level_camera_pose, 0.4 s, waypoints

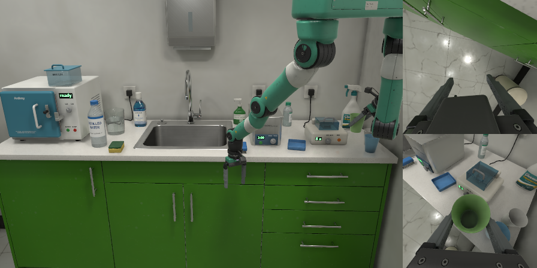R 734 492 1530, -34 75 57, 86 0 51, 62. L 142 740 1402, 0 100 0, 91 0 41, 80. Base. Camera 1566, -1 33 94, 100 2 0
R683623632466575557586500551062 L536685601500600500591500541080 B500500500

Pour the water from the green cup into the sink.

R683623633466575557586500551060 L535685601 B537567504
